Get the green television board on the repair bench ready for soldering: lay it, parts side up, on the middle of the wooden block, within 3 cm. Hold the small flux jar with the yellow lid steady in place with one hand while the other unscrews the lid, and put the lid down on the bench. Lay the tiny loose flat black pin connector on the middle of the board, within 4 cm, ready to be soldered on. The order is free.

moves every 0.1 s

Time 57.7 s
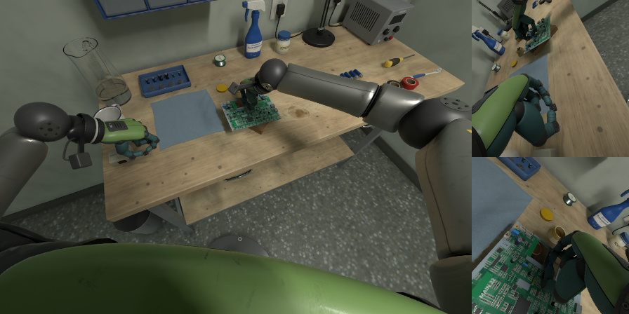C561 R511625376500600500463500593002t518534606i519558608m506545563r490543556l478542551e590565305 L435615320500600500421500439002t518466606i519443608m507455563r490457556l478458551e368592241

R499517500e498509499 L523499514
R501511500e499505499 L523500514
L523500514500501499500
L523499515
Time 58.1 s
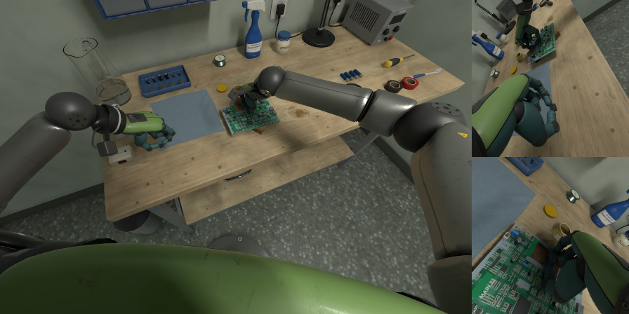C561 R510628376500600500463500593002t518534606i519558608m506545563r490543556l478542551e589568305 L445615326500600500420500440002t518466606i519443608m507455563r490457556l478458551e367588255

R500502500 L523499515
L523500514
L523500514
L523500514
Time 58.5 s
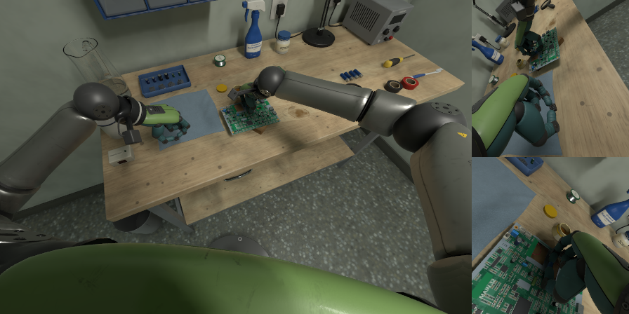C561 R510628376500600500463500593002t518534606i519558608m506545563r490543556l478542551e589568305 L455615333500600500420500440002t518466606i519443608m507455563r490457556l478458551e372593267

L523500514
L521499513
L512499508
L504500502
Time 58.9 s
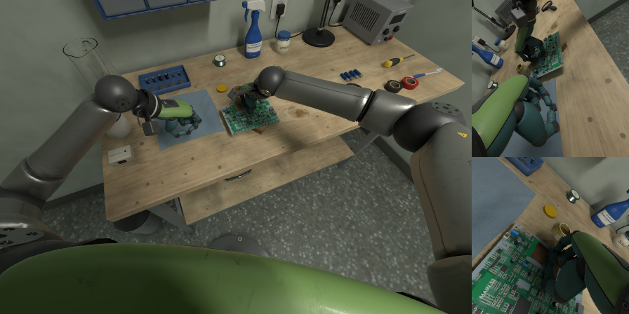C561 R510628376500600500463500593002t518534606i519558608m506545563r490543556l478542551e588567305 L462615337500600500420500440002t518466606i519443608m507455563r490457556l478458551e380598276

L500500500501500500500
L500500500
Rt500507497i500493496
R501501499t500502499i500498499
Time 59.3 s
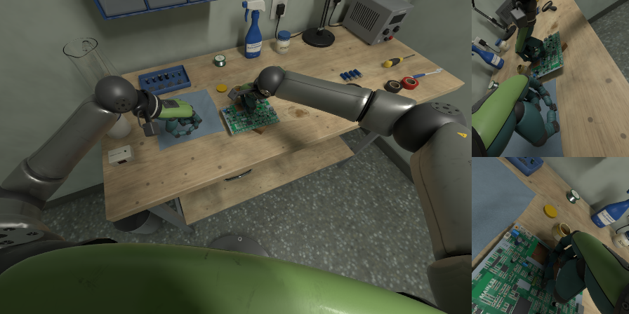C561 R510628376500600500463500593002t518534606i519558608m506545563r490543556l478542551e589568305 L462615337500600501420501440002t518466606i519443608m507455563r490457556l478458551e380598276

R501500499t500499500i501500500
R500499500i501501500
Rt500498500i500502500
Rt500497501i500503500
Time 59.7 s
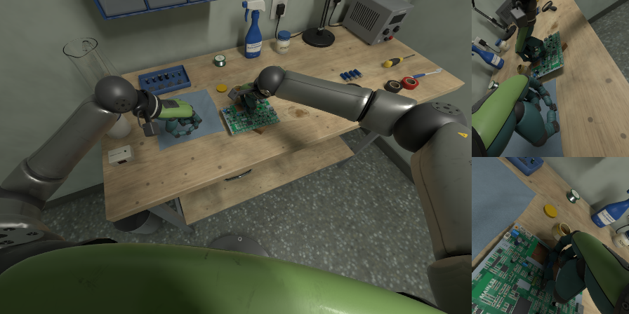C561 R510628376500600500463500593005t518532606i519560608m506545563r490543556l478542551e589567305 L462615337500600501420501440002t518466606i519443608m507455563r490457556l478458551e380598276

R500497500t500494501i499507500m500500502r500499501l500499501
R500484500t500495500m500499506r500499504l500500503
R501470500i499504500m500498507l501498505 Lt502492497
R506457499500501500500i499501500m500499507r500499507l501499503
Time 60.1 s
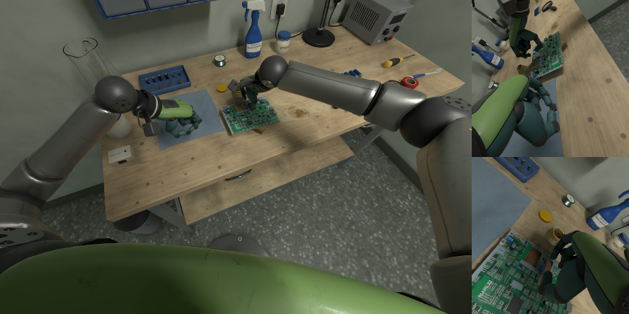C561 R511619376500600500463500593013t518527606i518566608m506543569r490541560l478540555e590564305 L462615337500600501420501440002t518466606i519443608m507455563r490457556l478458551e380598276

R513454496500502500500t499500500m500500505l501498504e515475497 L502500501
R528464491500505500500r500499504e526479490 L511502506499498500500
R543479487499508501500m500501502l501499503e535487482 L522503513499495500500t501489495i501509495
R551488486499508501500r500500501e539492476 L530503518500493501500
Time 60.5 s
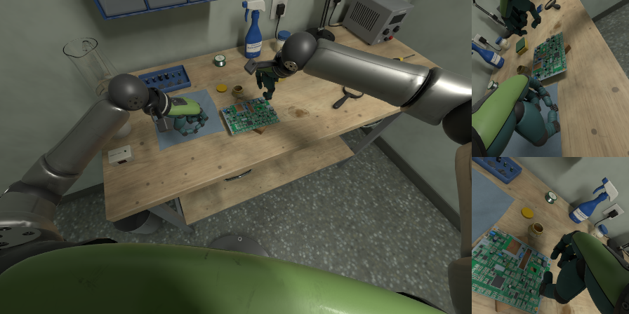C561 R525605372499600500472500596013t517527607i518566608m506544574r490540565l479539559e600556301 L468616341500600500423500436002t519467607i519444607m507455563r490457556l478458551e385601281

R552490485500508500500r500500501l500500501 L535504521501493500500
R552491484500509500500 L537504522500492500500
R551491485499509500500 L536504521500492500500e541514524
R552491485499509500500 L537504522501492500500
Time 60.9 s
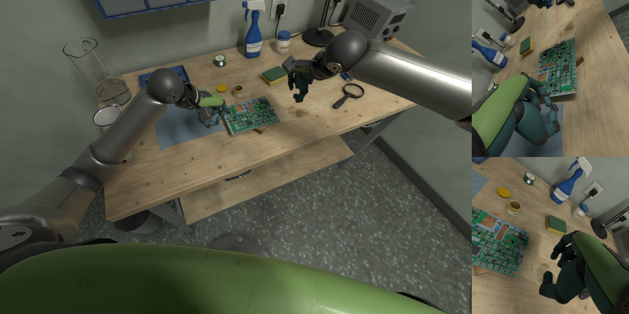C561 R548601365499600500485500599013t517527607i518566608m506544574r490540566l478539559e617554288 L484618351500600500431500427002t519466608i519444607m507455563r490457556l478458551e402608292

R552490485500509500500e529492467 L537505522500492500500
R552490484500509500500 L537505522500492500500
R550491485499508500500 L537504521501492500500
R543493487499507499500 L537504521501492500500
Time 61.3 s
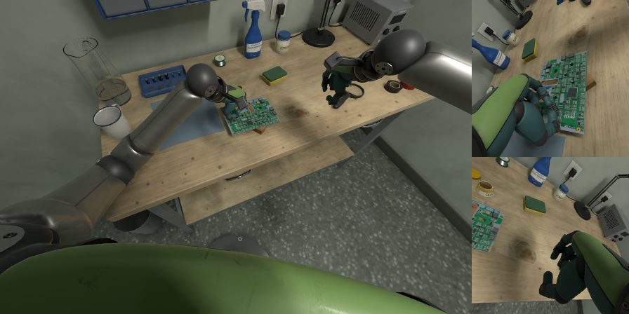C561 R568597359499600500496500600013t517527607i518566608m506544574r490540566l478539559e629552273 L498619359500600500440500420002t519466608i519444607m507455563r490457556l478458551e420610301

R533494490500505499500 L536504521500493500500
R517497495500503500500 L530504518500494500500
L524503514501495500500
L512501507501497500500
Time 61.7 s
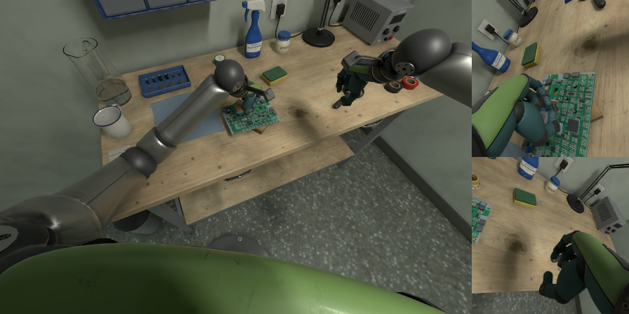C561 R577596356500600500502500600013t517527607i518566608m506544574r490540566l478539559e633551267 L513621368500600500448500415002t519466608i519444607m507455563r490457556l478458551e434608306

L503500502
hold
R500500500
L500501500t500489493i501508496
L502508501
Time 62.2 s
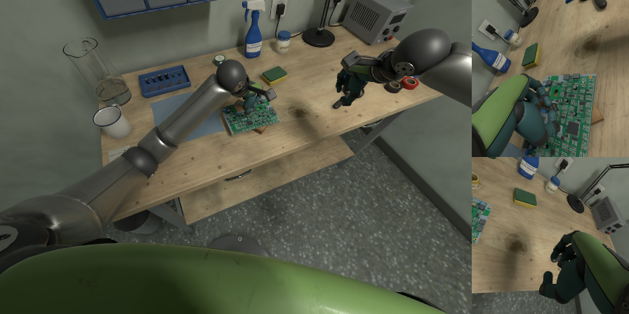C561 R577596356500600500502500600013t517527607i518566608m506544574r490540566l478539559e633551267 L513621368500600500448500414002t519466608i519444607m507455563r490457556l478458551e435608307

L503515502
L503515501
L501511501
L501508501
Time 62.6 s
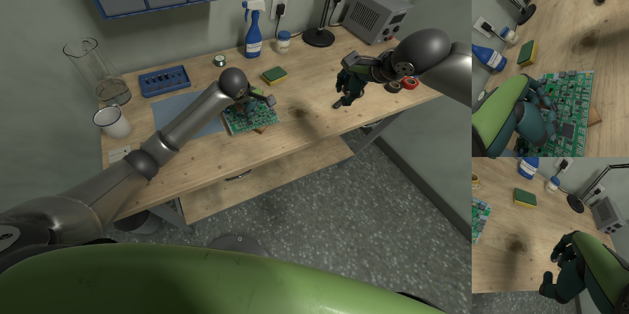C561 R577596356500600500502500600013t517527607i518566608m506544574r490540566l478539559e633551267 L514627369500600500448500414002t518466607i518443608m507455563r490457556l478458551e435610305

L500507500
hold
L500502500
hold
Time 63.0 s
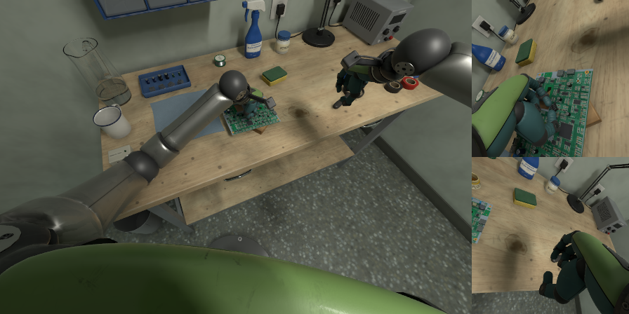C561 R577596356500600500502500600013t517527607i518566608m506544574r490540566l478539559e633551267 L514629369500600500448500414002t518466607i518443608m507455563r490457556l478458551e435611305

hold
L500501500t500492496i501507496
L500500500t500497499i500503499
Lt500501500i500499500
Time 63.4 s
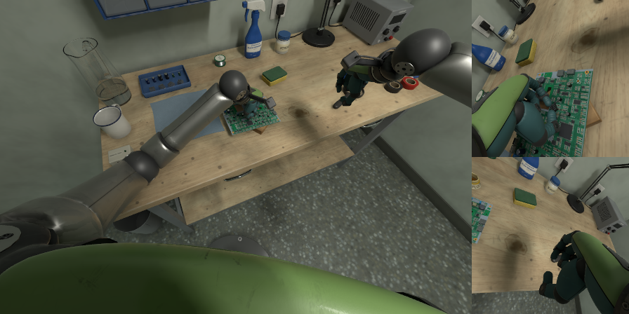C561 R577596356500600500502500600013t517527607i518566608m506544574r490540566l478539559e633551267 L514628369500600500448500414002t518466607i518443608m507455563r490457556l478458551e435611305

Lt500502500
Lt500503500i500497500
L500497500t500503500
L500485500t500506501i499492500m500501505r500501502l500501501
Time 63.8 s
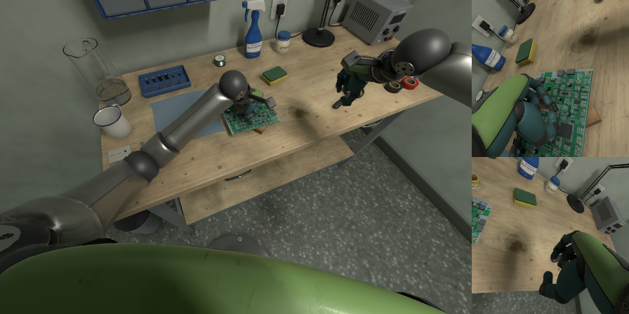C561 R577596356500600500502500600013t517527607i518566608m506544574r490540566l478539559e633551267 L514628369500600500448500414006t518469607i518441608m507455563r490457556l478458551e435610305

L499470500t500504500m500500506r500502506l500502505
L496458499m500500506r500502504l500502504
L490453499m500500506r500503504l501501506
L475461499t499500500m500501505r500502504
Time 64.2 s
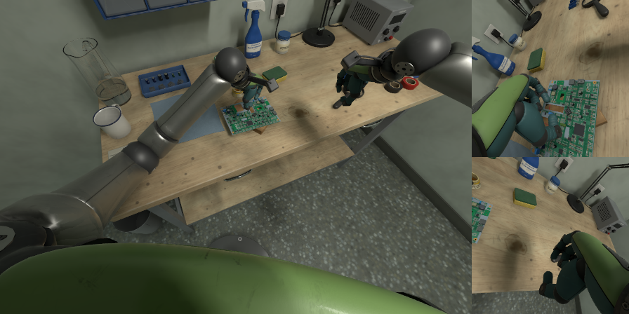C561 R577596356500600500502500600013t517527607i518566608m506544574r490540566l478539559e633551267 L512612369500600501448501414013t518473607i517434608m507456571r490460561l478461556e436605310

L459472500l501500504
L450481500
L450484500r500499502
L459488500
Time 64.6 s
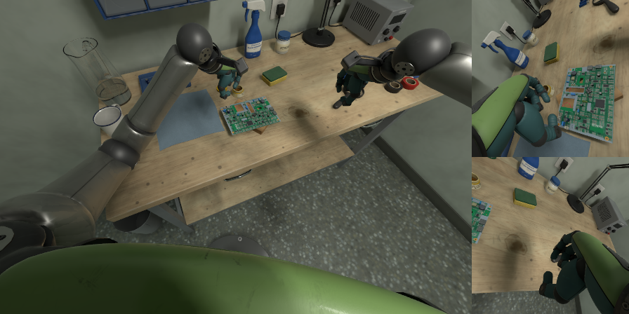C561 R577596356500600500502500600013t517527607i518566608m506544574r490540566l478539559e633551267 L492601368500600501448501414012t517473607i517434608m507457574r490461565l479461559e422602309

L469491500m500500501
L483495500
hold
hold
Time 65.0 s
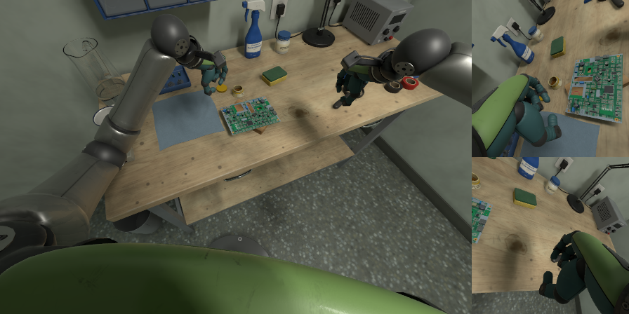C561 R577596356500600500502500600013t517527607i518566608m506544574r490540566l478539559e633551267 L483599368500600500448500414012t517473607i517434608m507457574r490460566l479461560e416601308

hold
L500500500
hold
hold
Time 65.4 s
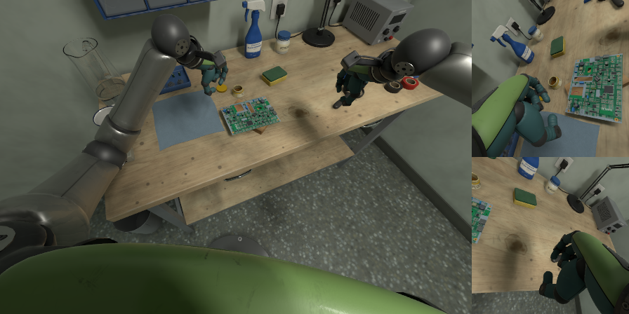C561 R577596356500600500502500600013t517527607i518566608m506544574r490540566l478539559e633551267 L484599368500600500448500414012t517473607i517434608m507457574r490460566l479461560e416601308

hold
hold
hold
hold
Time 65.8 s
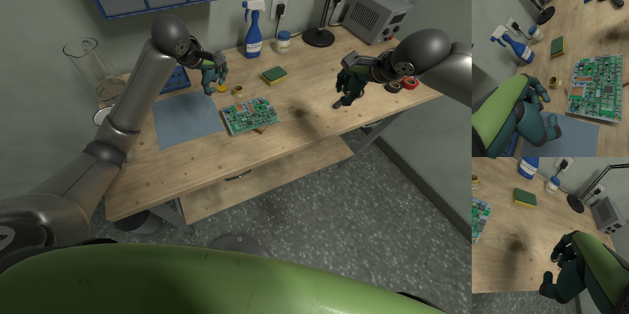C561 R577596356500600500502500600013t517527607i518566608m506544574r490540566l478539559e633551267 L484599368500600500448500414012t517473607i517434608m507457574r490460566l479461560e416601308

done
